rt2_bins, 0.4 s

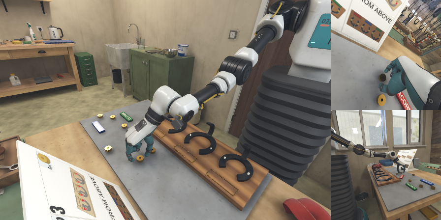R 677 -311 30, 0 0 -100, 95 -31 0, 23, tips 15 21 124, 15 73 126, 6 43 74, -10 40 66, -21 39 60. Base. Camera 910 15 447, -64 -59 -50, -70 71 5

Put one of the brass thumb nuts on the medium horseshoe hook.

0 128 128 125 128 129 126 196 128 128 128 128 128 128 128 128 128 128 128 128 128 128 128 128 128 128
